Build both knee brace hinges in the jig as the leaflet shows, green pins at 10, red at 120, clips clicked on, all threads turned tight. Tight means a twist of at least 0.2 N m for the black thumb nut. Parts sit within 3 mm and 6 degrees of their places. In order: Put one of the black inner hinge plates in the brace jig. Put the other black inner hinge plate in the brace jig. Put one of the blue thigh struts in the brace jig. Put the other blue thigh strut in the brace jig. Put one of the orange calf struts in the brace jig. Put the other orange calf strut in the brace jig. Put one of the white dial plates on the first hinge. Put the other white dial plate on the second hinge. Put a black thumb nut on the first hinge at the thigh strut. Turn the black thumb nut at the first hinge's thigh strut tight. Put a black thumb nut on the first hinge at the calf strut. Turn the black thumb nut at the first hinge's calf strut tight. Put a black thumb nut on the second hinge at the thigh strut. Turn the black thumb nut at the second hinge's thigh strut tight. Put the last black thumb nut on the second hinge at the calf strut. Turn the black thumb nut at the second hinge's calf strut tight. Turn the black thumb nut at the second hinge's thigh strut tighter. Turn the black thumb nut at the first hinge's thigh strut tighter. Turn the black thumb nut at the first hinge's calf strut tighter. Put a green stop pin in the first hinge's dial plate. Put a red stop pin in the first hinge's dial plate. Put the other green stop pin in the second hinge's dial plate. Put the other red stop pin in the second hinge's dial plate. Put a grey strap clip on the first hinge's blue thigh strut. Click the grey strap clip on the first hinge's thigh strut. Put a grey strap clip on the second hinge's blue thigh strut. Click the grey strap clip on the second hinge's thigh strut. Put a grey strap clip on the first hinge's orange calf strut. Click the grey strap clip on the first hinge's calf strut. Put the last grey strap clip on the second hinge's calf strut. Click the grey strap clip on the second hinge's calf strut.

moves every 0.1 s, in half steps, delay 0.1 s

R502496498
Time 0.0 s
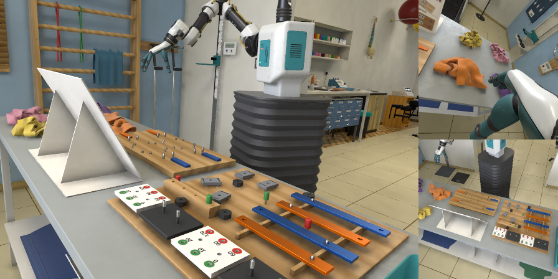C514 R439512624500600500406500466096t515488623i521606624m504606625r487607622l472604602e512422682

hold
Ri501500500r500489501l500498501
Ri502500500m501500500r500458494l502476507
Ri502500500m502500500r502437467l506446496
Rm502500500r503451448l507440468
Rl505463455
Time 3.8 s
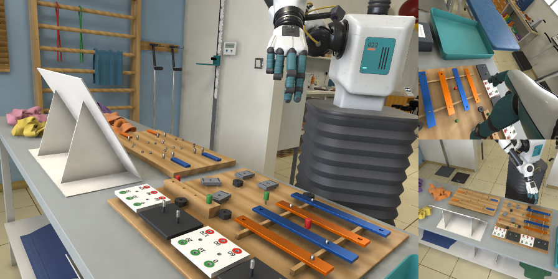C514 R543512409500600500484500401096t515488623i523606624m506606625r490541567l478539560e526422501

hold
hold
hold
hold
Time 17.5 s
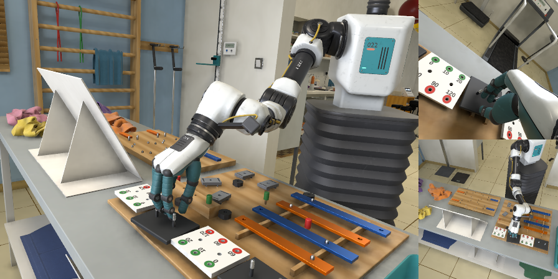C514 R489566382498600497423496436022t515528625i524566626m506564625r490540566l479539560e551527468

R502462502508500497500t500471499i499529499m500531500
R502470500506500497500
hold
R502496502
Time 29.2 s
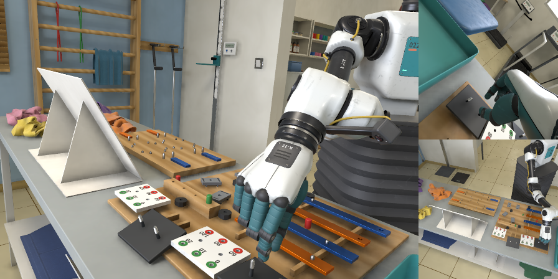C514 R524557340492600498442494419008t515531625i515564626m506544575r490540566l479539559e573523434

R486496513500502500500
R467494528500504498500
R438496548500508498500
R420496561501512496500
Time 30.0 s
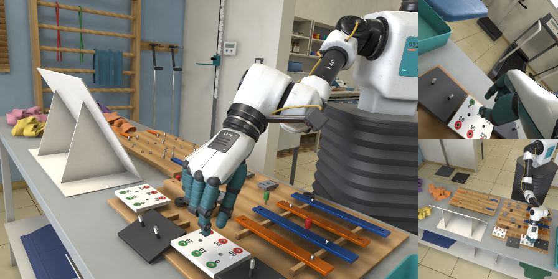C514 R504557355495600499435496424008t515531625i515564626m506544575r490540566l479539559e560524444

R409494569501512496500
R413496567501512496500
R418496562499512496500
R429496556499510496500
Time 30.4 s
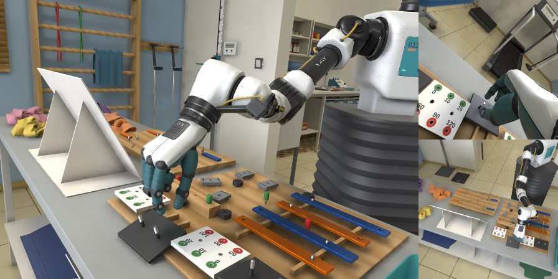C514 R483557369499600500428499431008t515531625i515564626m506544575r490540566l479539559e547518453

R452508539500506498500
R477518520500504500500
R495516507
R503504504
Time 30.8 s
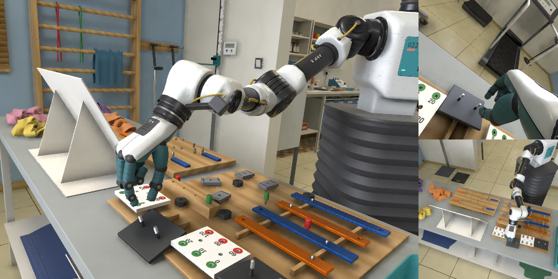C514 R475559376500600500425500434008t515531625i515564626m506544575r490540566l479539559e544516454

hold
hold
hold
hold
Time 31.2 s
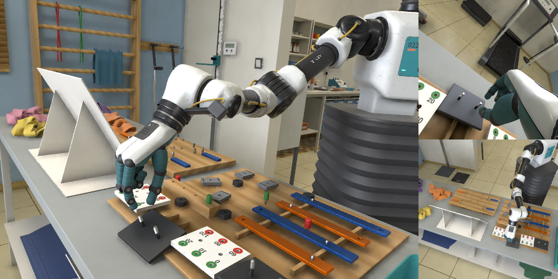C514 R475560376500600500425500434008t515531625i515564626m506544575r490540566l479539559e545517455

R498506502
R496518501
R498524500
R502522502
R505516503
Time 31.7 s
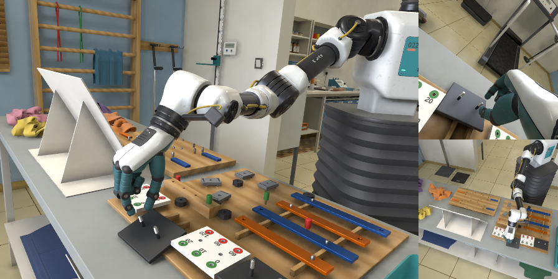C514 R474564376500600500425500434008t515531625i515564626m506544575r490540566l479539559e546516453

R505512503
R503506504
R503504504
hold
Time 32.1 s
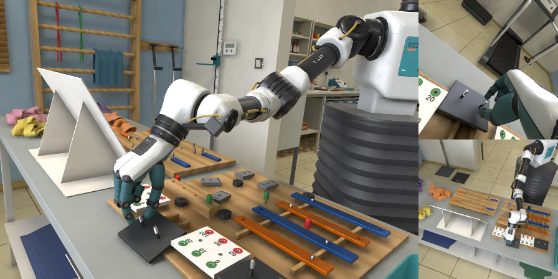C514 R474568376500600500425500434008t515531625i515564626m506544575r490540566l479539559e547517452

hold
hold
Rt500506500i501494500
hold
Rt500506500i501493500
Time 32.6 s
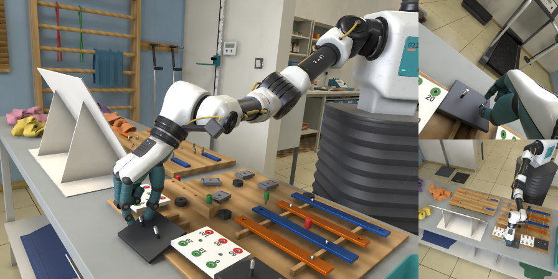C514 R474568375500600500425500434006t515532625i515563626m506544575r490540566l479539559e547517452

Rt500506500i501494500
Rt500506500i501494500
Rt500502499i500496499
Rt500508496i501491496m500500498r500500499l500500499
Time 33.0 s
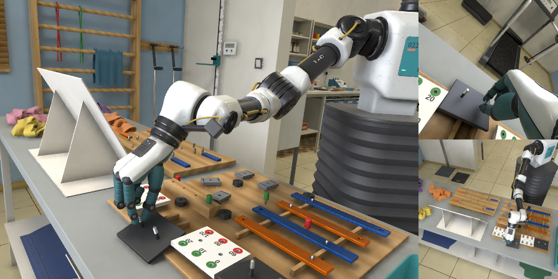C514 R474568375500600500425500434000t515538625i516556627m506544575r490540566l479539559e547517452

Rt501515494i502485493m500500497r500500497l500500497
Rt502519492i503483492m500500497l501500497
Ri503484493m500500497r500500497
Rm500500497r500500497l501501498
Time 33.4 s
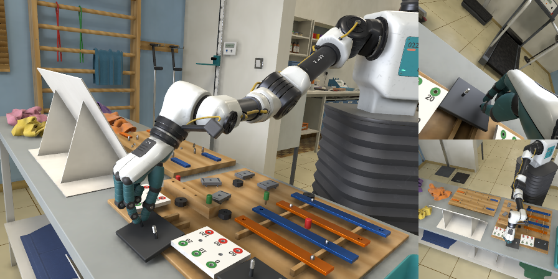C514 R474568375500600500425500434000t514539624i516554625m506544572r490540563l479539557e547517452

Rt503516494i503483493m500500497l500500498
R503492504m500500497r500500497l500500498
R501488506m500500497l500500498
R501484508m500500497r500501497l500501498
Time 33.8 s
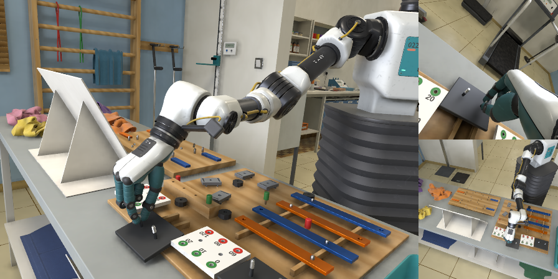C514 R474568376500600500425500434000t515540624i516554625m506544568r490540560l479540554e547517452

R500484512
R503484516m500500497l500501498
R508486519r499501499
R515490524
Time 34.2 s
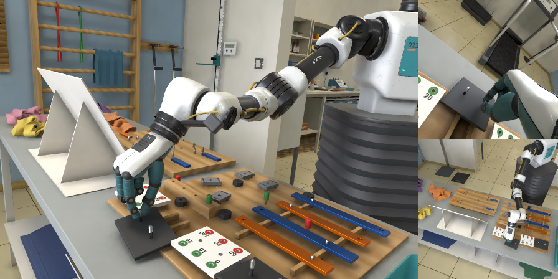C514 R473566377500600500425500434000t515539624i516554625m506544565r490541557l478541552e545518455

R523494528500504500500
R528494531500506500500m500501499r500502499l500501500
R532496533500506498500
R528494531500506498500
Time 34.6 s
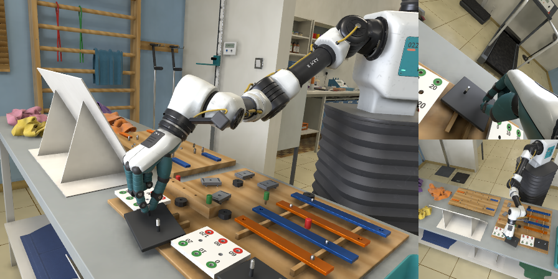C514 R477565382499600500423500436000t515539624i516554625m506545563r490542557l478541551e542521465

R525496528500506500500
R520496521500504500500
R513498514
R508498509
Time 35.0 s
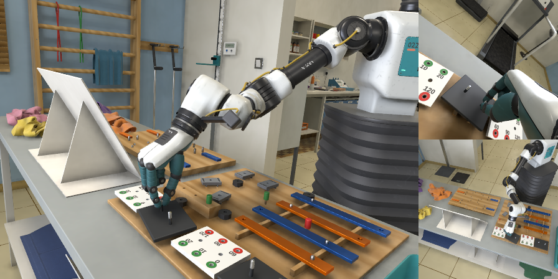C514 R482565387499600500421499439000t516539624i516554625m506545563r490543556l478542551e539522475

hold
R504498501
R502498502
hold
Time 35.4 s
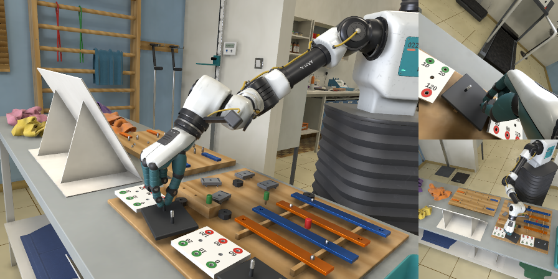C514 R482566388500600500421500439000t516539624i516554625m506545563r490543556l478542551e538521476

hold
Rt501513495i502488495
Rt501504499i501496499
Rt500499500i500501500
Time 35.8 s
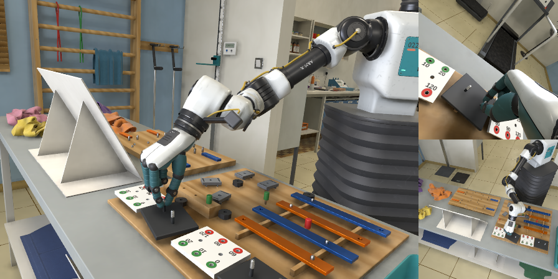C514 R483566388500600500421500439000t516539624i516554625m506545563r490543556l478542551e539522476

Rt500497500i500503500
Rt500496500i499505500
Rt500491500i499510500m500498503r500498503l501498503
Rt500494500i499508500m500499503r500497504l500499503
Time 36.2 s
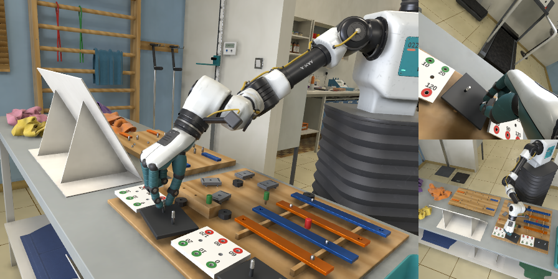C514 R482566388500600500421500439002t516535624i516558625m506545563r490543556l478542551e539522476

Rt499496500m500499507r500498506l501498505
Rl500499503
Rm500500503
Ri500499500m500500502r500500502l500500502
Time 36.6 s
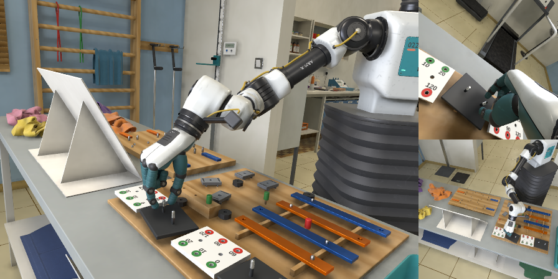C514 R482566388500600500421500439010t515529624i515565625m507543569r490540562l478540556e539522476

R502490502m500500502r500500502
R502480502r500500502
R502462502m500500502r500500502l501500501
R503452504m500500502l501500501
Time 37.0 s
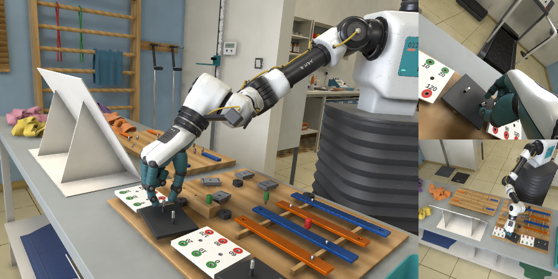C514 R483563388500600500421500439010t515529624i515564625m507543572r490540565l478540558e537520476

R503462504m500500502
hold
hold
Rl500499501
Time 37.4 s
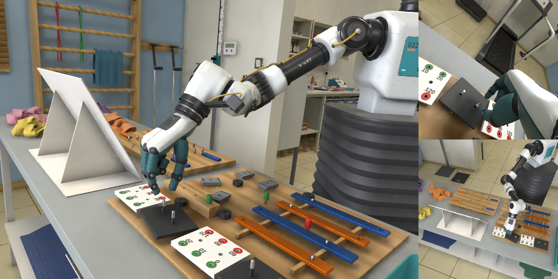C514 R483559388500600500421500439010t515529624i515564625m507543574r490540566l479540559e536518477

hold
Rt500499500i500502500m499500501
Rt500491502i500512502m499501511
Rt500476502i501526502m498514535
Rt500466499i504533499m498537546
Rt500469497i507527497m499557536
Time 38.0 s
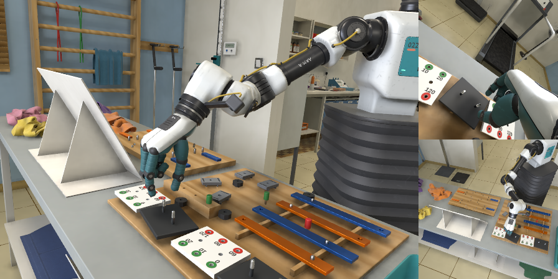C514 R483559388500600500421500439028t515519626i516578628m506545590r490540566l479539560e536518477

Ri507516497m502543515
Rm502526502
Rm502511499
hold
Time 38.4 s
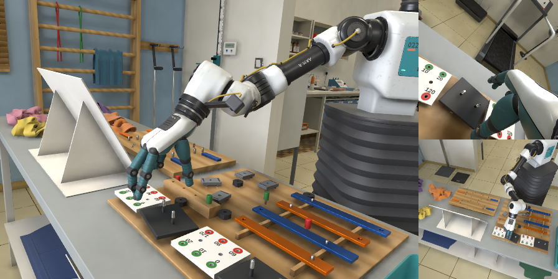C514 R483559388500600500421500439096t515489623i523605624m506600626r490540566l479539560e536518477

hold
Rm500501500
R504492497500506500500t500505501i500495501m500494500
R508486490500514500500m500494500
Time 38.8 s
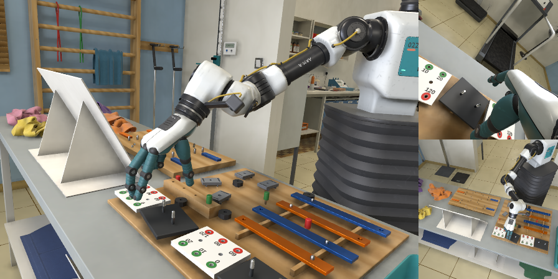C514 R483559388500600500421500439096t515488623i524605624m507606625r490540566l479539560e536518477

R515486481500522500500t500504501i500498500m500499500
R520488474500528500500t500507502i500501500m500499501l500501499
R518502478500526500500t500501500i501505498m500499500l500501500
R512518488500516500500
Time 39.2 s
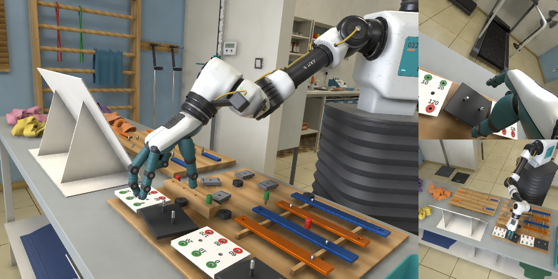C514 R485557384501600500412500452089t515496625i523598627m507602626r490540566l478539559e541522470

R506524497
R502514502
hold
hold
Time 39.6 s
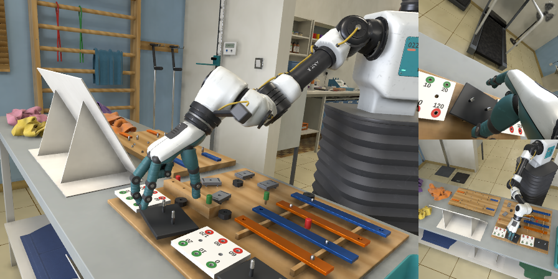C514 R486561383501600500410501456090t515494624i524598627m507600625r490540566l478540560e545525466

hold
hold
R500510500500496502500
R498526500500494502500
R500536502500494502500
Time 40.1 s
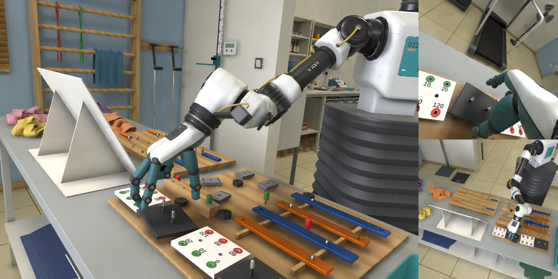C514 R486563382500600500411500455090t515494624i524598627m507600625r490540566l478540560e545525466

R502532502
R502526502
R502518502
R503508504
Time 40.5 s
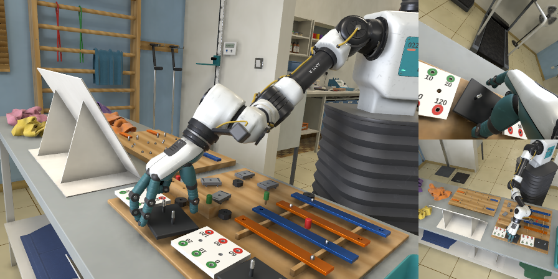C514 R485570382500600500412500453090t515494624i524598627m507600625r490540566l478540560e547527465

hold
R502496502
Rt500506500i500501499m500495500
Ri500501499
Rt500506500i500502498m500495500
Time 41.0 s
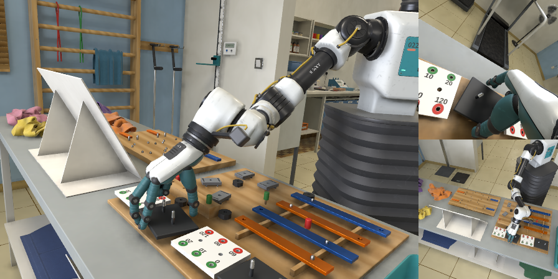C514 R485571382499600500412500453088t515495624i524597627m507599625r490540566l478540560e547527465

Rt500506500i500504498m500495500
Rt500506500i500504498m500495500
Rt500501500i500504498m500499500
Rt500505500i500506498m500498500
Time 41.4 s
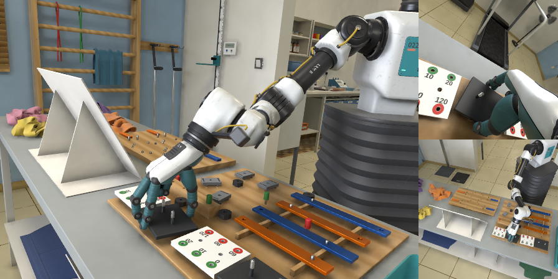C514 R485571382499600500412500453078t515502624i523595627m506594625r490540566l478540560e547527465

Rt500512501i500503499m500494500r500500498l501500498
Rt501519500i500499500m500491500r500500497
Rt500518500m500490500r500500497l501500497
Rt500518500i500498501m500489500r500500497
Rm500488499r500500497l500500498
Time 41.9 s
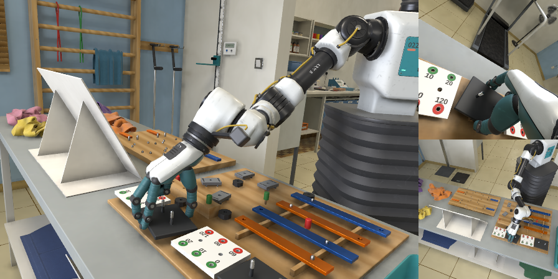C514 R486571382499600500412500453076t515504624i523595627m507594625r490540563l479540557e547527465

Rr500500497l500500498
R502490502r500500497l500500498
R502480502
R502450502t500516499r500501497l500501498
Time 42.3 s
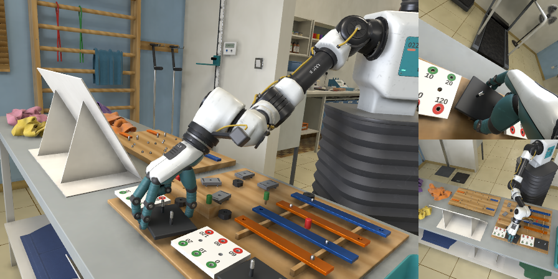C514 R486570382500600500412500453076t515505625i523596627m507595625r490540560l479540555e547527465

R505424507500498500500
R519430527498492500500
R535458548500484500500i500497501r500501499l500501498
R543482557500480500500
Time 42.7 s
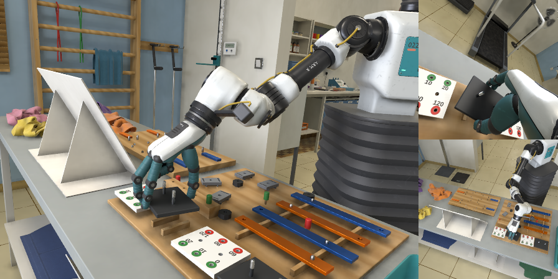C514 R487560384499600500413499452076t515505624i523596627m507595625r490541557l478541553e542524470

R540490550500482498500
R528496530r499501499
R514498512502494498500
hold
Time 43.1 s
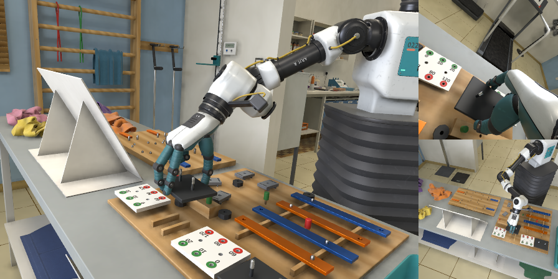C514 R494558393499600500418499442076t515505624i523596627m507594625r490542556l478542551e531513488

hold
hold
hold
hold
